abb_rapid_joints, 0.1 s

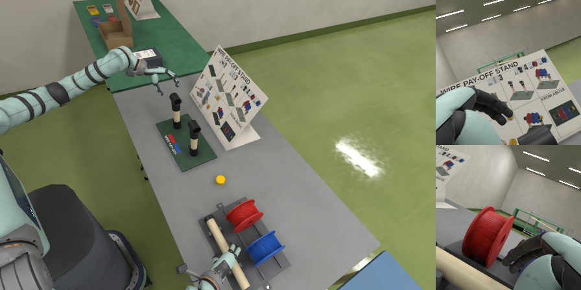R joints -4 36 27 116 77 -63 26, 454 -419 66, 43 36 -83, 90 -20 38, 45, tips 13 11 105, 18 68 105, 3 68 105. L joints 60 44 -19 82 88 -67 39, 662 167 221, 16 -54 -83, -93 20 -32, 58, tips 13 -4 104, 18 -75 105, 3 -74 105. Torso joints 238. Base. Camera 260 -496 833, 47 41 -78, 74 -66 9
T_ROB_R: MoveAbsJ [-3.7,36.3,27.0,116.1,77.4,-62.7,25.9], vmax, fine, tool0;
T_ROB_R: g_MoveTo 44.5;
T_ROB_R: Set_thumb [12.6,10.8,104.8];
T_ROB_R: Set_index [17.9,67.7,105.3];
T_ROB_R: Set_middle [3.5,68.1,105.3];
T_ROB_L: MoveAbsJ [60.0,44.4,-19.3,82.0,87.9,-67.2,39.2], vmax, fine, tool0;
T_ROB_L: g_MoveTo 57.7;
T_ROB_L: Set_thumb [12.6,-4.1,104.4];
T_ROB_L: Set_index [18.1,-74.6,105.3];
T_ROB_L: Set_middle [3.5,-74.3,105.5];
Set_torso [238.2];
Set_base [0.0,0.0,0.0];

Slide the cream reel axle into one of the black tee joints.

T_ROB_R: MoveAbsJ [-2.6,34.1,24.7,114.4,74.6,-60.9,24.0], vmax, fine, tool0;
T_ROB_R: g_MoveTo 43.7;
T_ROB_R: Set_thumb [12.7,12.1,104.8];
T_ROB_R: Set_index [17.9,66.3,105.3];
T_ROB_R: Set_middle [3.5,66.6,105.3];
T_ROB_L: MoveAbsJ [59.9,44.4,-19.3,82.1,87.9,-67.2,39.2], vmax, fine, tool0;
T_ROB_L: g_MoveTo 57.8;
T_ROB_L: Set_thumb [12.7,-3.6,104.4];
T_ROB_L: Set_index [18.0,-74.5,105.3];
T_ROB_L: Set_middle [3.5,-74.5,105.5];
Set_base [0.0,-0.2,0.0];
